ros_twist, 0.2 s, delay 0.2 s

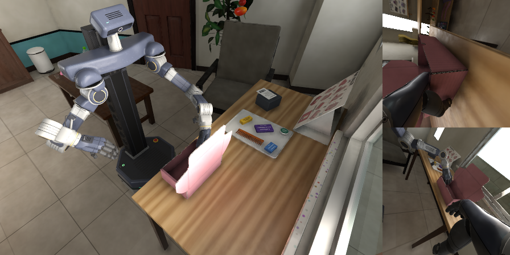R 353 -361 933, 10 10 -99, 68 72 14, 84, tips 15 -3 124, 21 96 126, 4 96 125, -12 98 122, -27 97 106. L 656 20 803, 64 7 -76, 2 99 11, 5, tips 15 -39 122, 20 -59 124, 4 -59 124, -12 -58 122, -27 -59 109. Base. Camera 1008 -509 1621, -48 53 -70, 76 66 -2

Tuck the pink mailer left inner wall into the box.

right_twist: {linear: {x: 0.000, y: 0.000, z: 0.000}, angular: {x: 0.00, y: 0.00, z: 0.00}}
right_gripper: {position: 0.084}
right_thumb: {thumb_x: 0.000, thumb_y: 0.000, thumb_z: 0.000}
right_index: {index_x: 0.000, index_y: 0.000, index_z: 0.000}
right_middle: {middle_x: 0.000, middle_y: 0.000, middle_z: 0.000}
right_ring: {ring_x: 0.000, ring_y: 0.000, ring_z: 0.000}
right_little: {little_x: 0.000, little_y: 0.000, little_z: 0.000}
left_twist: {linear: {x: 0.000, y: -0.001, z: 0.002}, angular: {x: 0.00, y: 0.00, z: 0.00}}
left_gripper: {position: 0.017}
left_thumb: {thumb_x: 0.001, thumb_y: 0.040, thumb_z: 0.003}
left_index: {index_x: 0.000, index_y: -0.033, index_z: 0.003}
left_middle: {middle_x: 0.000, middle_y: -0.030, middle_z: 0.002}
left_ring: {ring_x: 0.000, ring_y: -0.029, ring_z: 0.000}
left_little: {little_x: -0.002, little_y: -0.033, little_z: 0.000}
cmd_vel: {linear: {x: 0.000, y: 0.000}, angular: {z: 0.00}}
